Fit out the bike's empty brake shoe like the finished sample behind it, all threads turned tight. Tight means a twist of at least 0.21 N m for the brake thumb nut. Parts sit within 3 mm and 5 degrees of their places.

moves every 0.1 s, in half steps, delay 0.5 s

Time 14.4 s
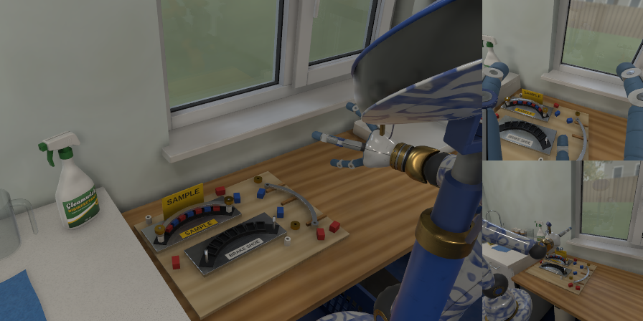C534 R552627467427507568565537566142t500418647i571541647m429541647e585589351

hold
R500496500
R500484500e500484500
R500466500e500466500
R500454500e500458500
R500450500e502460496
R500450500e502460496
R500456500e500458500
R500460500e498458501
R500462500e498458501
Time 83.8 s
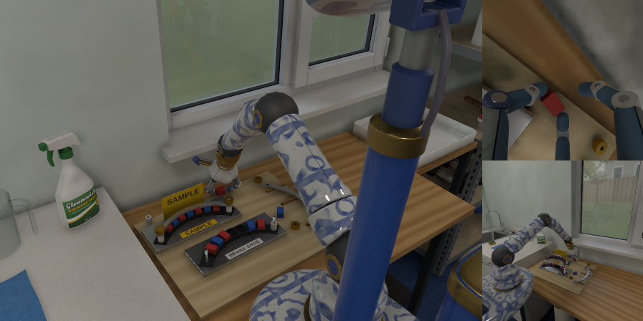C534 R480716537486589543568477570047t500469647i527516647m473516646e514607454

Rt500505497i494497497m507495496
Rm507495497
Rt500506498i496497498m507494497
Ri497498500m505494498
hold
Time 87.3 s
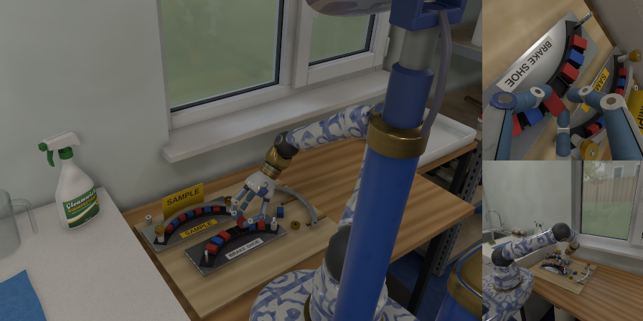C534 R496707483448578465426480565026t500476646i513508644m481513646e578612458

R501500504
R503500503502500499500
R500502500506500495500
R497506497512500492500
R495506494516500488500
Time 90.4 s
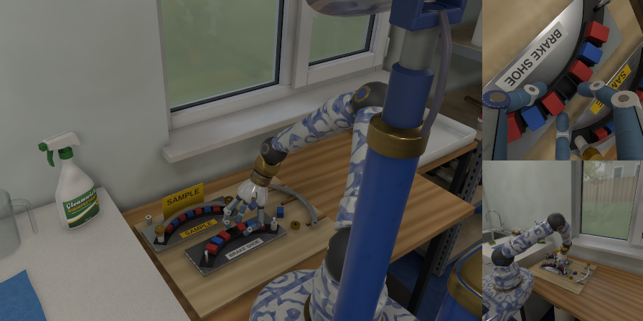C534 R495712482462591481424481562047t500468646i526515646m473516646e567601456

R563462538501526510500
R584484554501534513500
R595496560500538516500t500503499i496497499m504498499
R594502559499538517500t500501500i500499500m501500500
R584508554499534517500t500503499i496497499m504498499
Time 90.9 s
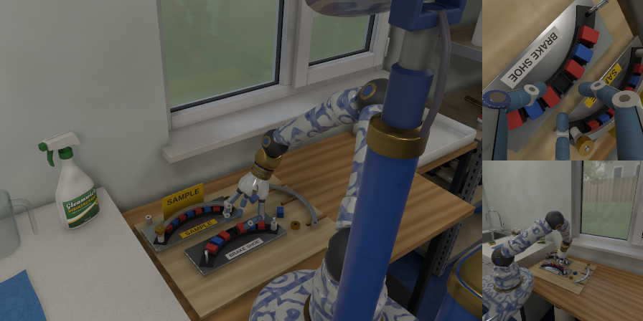C534 R497705483462591482425481563047t500468646i527516646m473516646e570597453

R571516545498526515500t500499501i501501501m499501501
R543524529498516510500
R519528513500508503500m498501501
R504520502
hold
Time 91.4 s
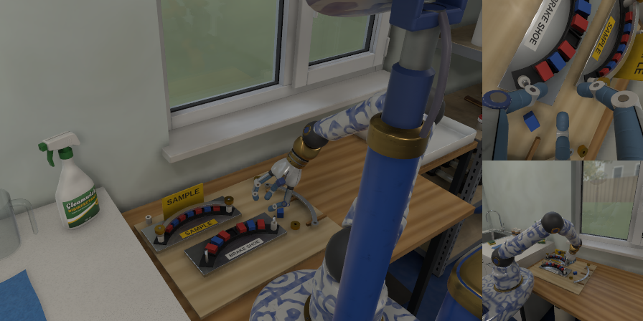C534 R518700497448585496450473582043t500470646i526515646m474515646e588599445

R500500500
hold
R498502501
R498510504
R497522508
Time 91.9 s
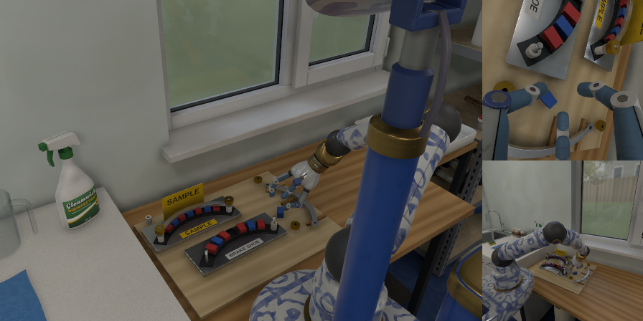C534 R528705504441581503464471589045t500469647i526515647m474516647e596606444

R495536512
R492544515501500502500
R495538512
R498528504
R498514501
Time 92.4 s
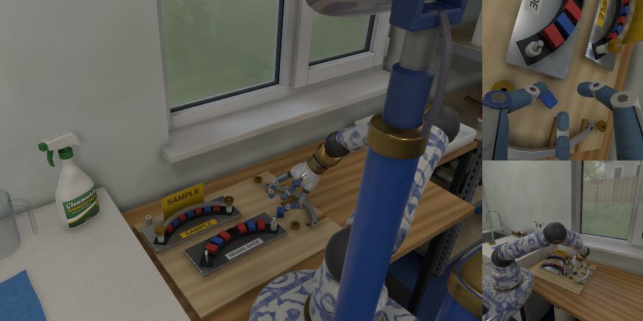C534 R528707505442581503464471589046t500469647i526515647m474516647e596607444

hold
R500500500
Rt500503500i497498500m502498500
Rt500505500i495497500m504497500
R500500500t500505500m504497500
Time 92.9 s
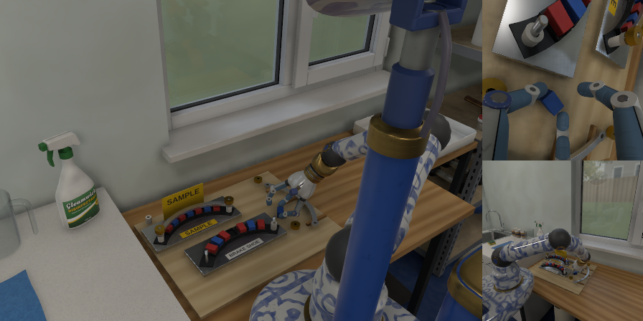C534 R527716507441581503464470588046t500469647i526515647m474516647e596615449

Rt500505500i495497500m505498500
Rt500505500i496497500m505498500
Rt500502499i498499499m502499499
Rt500504498i495497497m506495497
Rt500505497i495497497m506494496
Rt500506498i495497498m507494497
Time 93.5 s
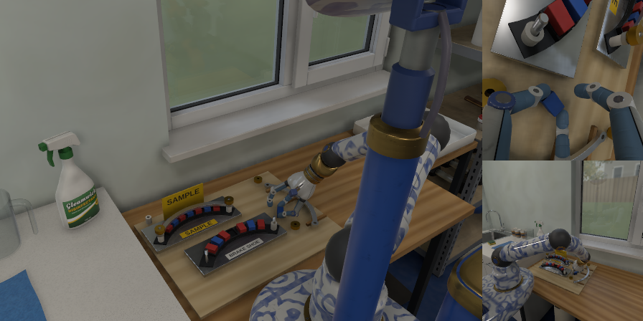C534 R527717507441581503464470588036t500474647i522513647m477513647e595615449

hold
Rm505494498
hold
hold
R500482500e505494493
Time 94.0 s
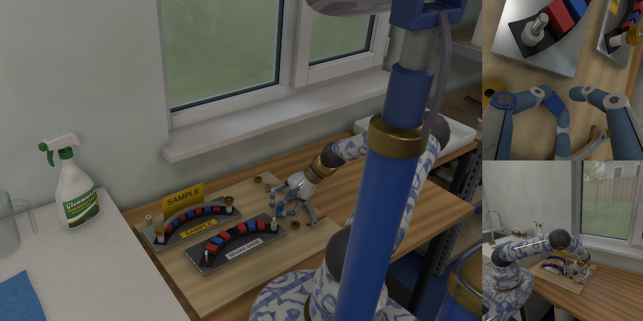C534 R527717507441581503464470588028t500476646i515509644m480513646e595615449

R497464497500498500500
R480450483497488500500
R457446469493476501500
R430462450489462502500m505492497
R412482436485452505500
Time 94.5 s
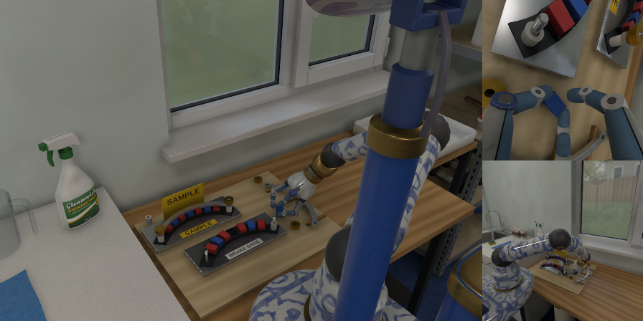C534 R527716507441581503464470588026t500476646i513507644m480513646e595615449

R404492432484450509500
R404492432485450513500
R412494436488454516500
R425498444488460516500e462550536
R450512464491474511500
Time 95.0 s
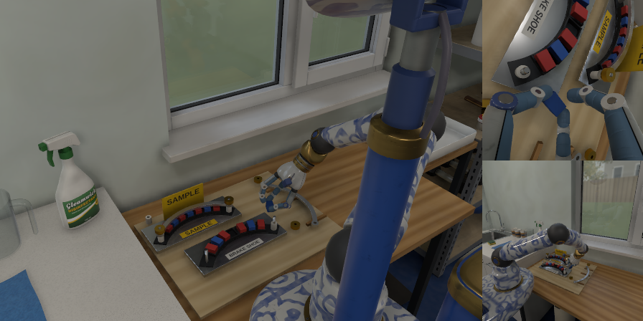C534 R515705498442580486446475580026t500476646i513507644m480513646e591610449

R476524481495488507500
R492518494
hold
hold
hold
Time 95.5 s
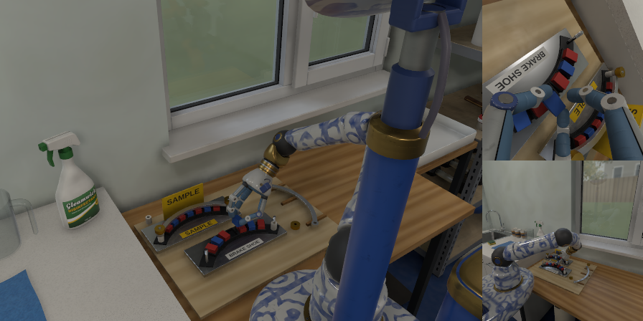C534 R492704481446569453420475555026t500476646i513507644m480513646e579619460

R499506498500502494500
R496512498501502492500
R496512498
R498510501m504492497
R500506503
R501502504
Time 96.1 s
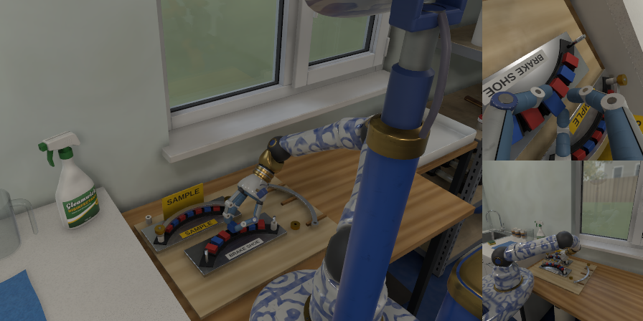C534 R490707479446568450419474553026t500476646i513507644m480513646e577624463

R501500504
R501500504502500499500
R500502500507500496500
R499504496513500494500
R496504493519500491500
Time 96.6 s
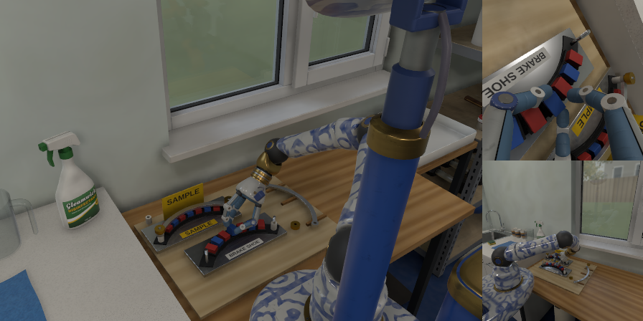C534 R490710479448570451419477554026t500476646i513507644m479512646e575624463

R495504491522500492500
R498504491520500493500
R499502493518500493500
R499500496
R500500497503500497500
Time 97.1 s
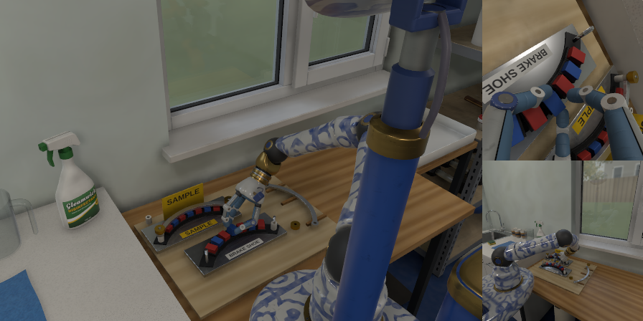C534 R490711480449573455418476553026t500476646i513507644m479512646e574622463

hold
hold
hold
hold
Rt500503499m503497499
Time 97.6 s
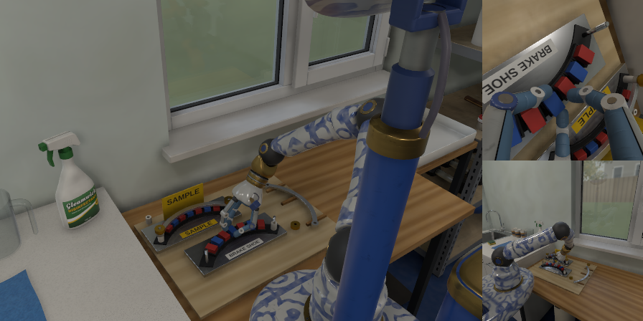C534 R489712478454583467417473548026t500476647i513507644m479512646e572613460

Rt500499500m500499500
Ri501501500m499500500
Rt500498500i502501500m498500500
Rt500498500i503502500m498501500
Rt500497500m497501500
Rt500495500i509505502m494503500
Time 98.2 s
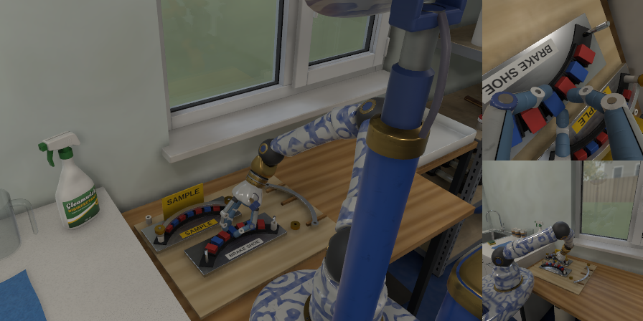C534 R489712478455583467417474548026t500476647i513507644m479512646e572612460

Ri510506502m496502500
Ri509505502m498501500
hold
Ri503502501
hold
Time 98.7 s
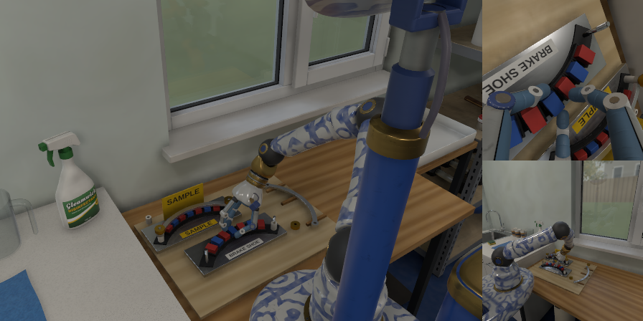C534 R489712478455583467417474548033t500473647i516509644m476514647e572612460

hold
R500496500
R500490500
R499476498
R497458500
R489432502503496500500
